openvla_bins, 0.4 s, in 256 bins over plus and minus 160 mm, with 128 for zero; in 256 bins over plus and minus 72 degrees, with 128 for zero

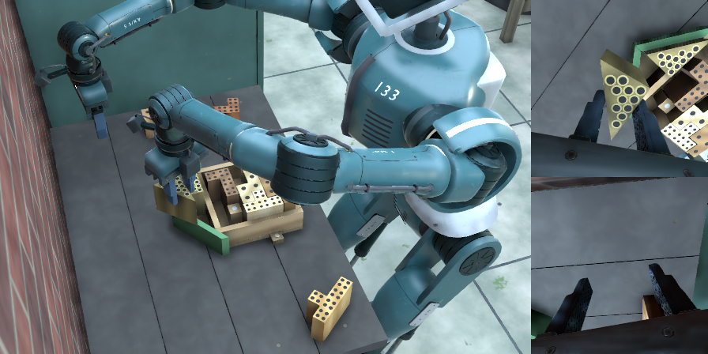R -360 -117 1520, 0 69 73, -45 -65 61, 67. L -158 27 1331, -1 69 73, 69 -52 51, 32. Base. Camera 1147, 0 -68 -73

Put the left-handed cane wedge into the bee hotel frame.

128 128 128 128 128 128 154 147 115 142 128 138 139 0 128 128 128
